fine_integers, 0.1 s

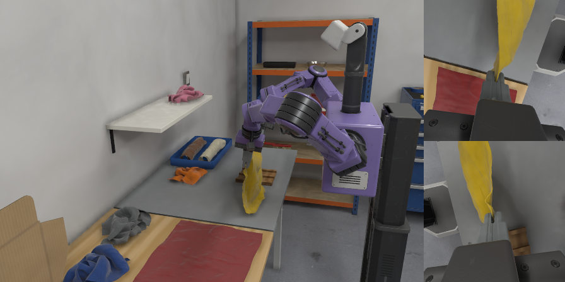R 396 -114 226, 17 42 -89, 99 -8 15, 3. L 396 111 226, 17 -20 -96, -99 -3 -16, 2. Base. Camera 148 1323 732, 28 -90 -32, -96 -29 -3
39597,-11354,22589,-20858,-19920,-6285,267,39619,11140,22618,21941,-21709,4117,198,0,0,0

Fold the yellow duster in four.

42806,-11374,19576,-20883,-19912,-6320,332,42927,11120,19606,21954,-21703,4160,297,-8,0,2
